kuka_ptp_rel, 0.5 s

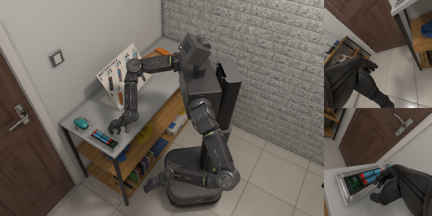R joints 85 10 -116 93 40 -77 113, 538 0 832, 9 -5 -99, 97 -21 10, 20, tips 12 23 105, 20 56 105, 5 55 105, -8 34 54, -18 33 49. L joints -37 58 -5 123 13 -43 48, 331 331 731, 0 0 -100, -100 0 0, 81, tips 13 10 103, 18 -89 104, 3 -89 105, -11 -90 102, -24 -88 86. Torso joints 711. Base. Camera 349 996 2116, -7 -67 -74, -99 12 -1

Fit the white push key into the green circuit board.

R: PTP_REL {A1 8.78, A2 18.87, A3 -14.52, A4 24.42, A5 -7.51, A6 -0.19, A7 12.54}
R: GRIP(19.7)
R: SET_ring({ring_x 0.0, ring_y 0.0, ring_z 2.1})
L: PTP_REL {A1 0.04, A2 0.06, A3 -0.06, A4 -0.19, A5 0.08, A6 0.19, A7 0.01}
